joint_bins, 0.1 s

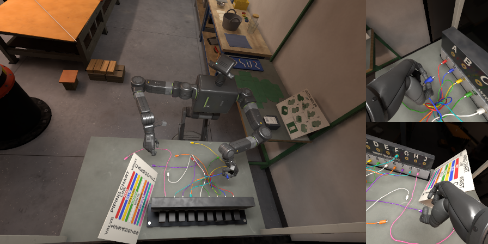R joints 95 97 -90 117 87 -52 39, 405 -401 1053, 6 35 -93, 98 -17 0, 14, tips 18 27 106, 17 68 107, 7 43 74, -10 40 66, -21 40 59. L joints 87 12 -84 80 58 -109 156, 557 53 1025, 33 -22 -92, -9 -97 21, 2, tips 20 -33 107, 19 -56 109, 6 -45 63, -10 -43 56, -22 -42 51. Torso joints 334. Base. Camera 866 -398 2057, -56 14 -81, 3 99 15

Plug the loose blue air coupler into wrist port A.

128 128 128 128 128 128 128 37 128 128 128 128 128 128 128 128 128 128 128 128 128 128 128 128 129 128 127 128 128 128 0 128 128 128 128 128 128 128 128 128 128 128 128 128 128 128 128 128 128 128
